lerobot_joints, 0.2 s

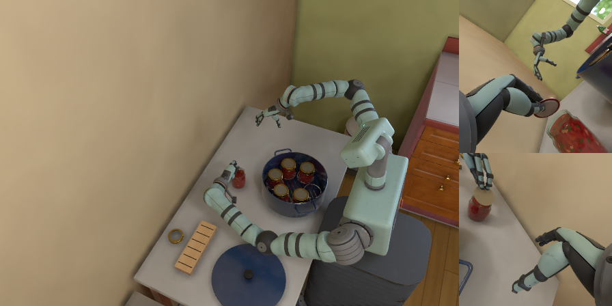R joints 81 80 -57 106 101 -77 56, 558 -263 1043, 0 0 -100, 97 26 0, 81, tips 13 -11 103, 18 89 104, 3 89 105. L joints 64 17 -15 52 136 -84 -53, 606 -20 975, 1 -77 -64, -1 64 -77, 0, tips 13 -33 105, 18 -45 106, 3 -46 105. Torso joints 217. Base. Camera 105 937 2345, 32 -57 -76, -90 -44 -4
{"right_j1.pos": 81.4, "right_j2.pos": 80.2, "right_j3.pos": -57.4, "right_j4.pos": 106.3, "right_j5.pos": 101.3, "right_j6.pos": -76.9, "right_j7.pos": 55.9, "right_grip.pos": 100, "right_thumb_x.pos": 12.9, "right_thumb_y.pos": -10.6, "right_thumb_z.pos": 102.9, "right_index_x.pos": 17.8, "right_index_y.pos": 88.8, "right_index_z.pos": 104.3, "right_middle_x.pos": 3.4, "right_middle_y.pos": 89.5, "right_middle_z.pos": 105.0, "left_j1.pos": 63.6, "left_j2.pos": 16.6, "left_j3.pos": -15.0, "left_j4.pos": 52.4, "left_j5.pos": 136.3, "left_j6.pos": -84.1, "left_j7.pos": -52.9, "left_grip.pos": 0, "left_thumb_x.pos": 12.8, "left_thumb_y.pos": -33.5, "left_thumb_z.pos": 104.8, "left_index_x.pos": 17.8, "left_index_y.pos": -44.9, "left_index_z.pos": 106.2, "left_middle_x.pos": 3.2, "left_middle_y.pos": -46.4, "left_middle_z.pos": 105.2, "t1.pos": 216.7, "forward.pos": 0.0, "left.pos": 0.0, "turn_left.pos": 0.0}

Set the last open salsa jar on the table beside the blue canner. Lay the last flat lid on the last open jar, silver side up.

{"right_j1.pos": 81.4, "right_j2.pos": 80.2, "right_j3.pos": -57.4, "right_j4.pos": 106.3, "right_j5.pos": 101.3, "right_j6.pos": -76.9, "right_j7.pos": 55.9, "right_grip.pos": 100, "right_thumb_x.pos": 12.9, "right_thumb_y.pos": -10.8, "right_thumb_z.pos": 102.9, "right_index_x.pos": 17.8, "right_index_y.pos": 89.5, "right_index_z.pos": 103.8, "right_middle_x.pos": 3.6, "right_middle_y.pos": 89.9, "right_middle_z.pos": 104.7, "left_j1.pos": 63.2, "left_j2.pos": 16.1, "left_j3.pos": -15.4, "left_j4.pos": 52.7, "left_j5.pos": 135.2, "left_j6.pos": -82.3, "left_j7.pos": -52.0, "left_grip.pos": 0, "left_thumb_x.pos": 13.7, "left_thumb_y.pos": -41.1, "left_thumb_z.pos": 102.3, "left_index_x.pos": 17.2, "left_index_y.pos": -39.9, "left_index_z.pos": 104.4, "left_middle_x.pos": 3.4, "left_middle_y.pos": -45.5, "left_middle_z.pos": 104.7, "t1.pos": 216.7, "forward.pos": 0.0, "left.pos": 0.1, "turn_left.pos": 0.0}
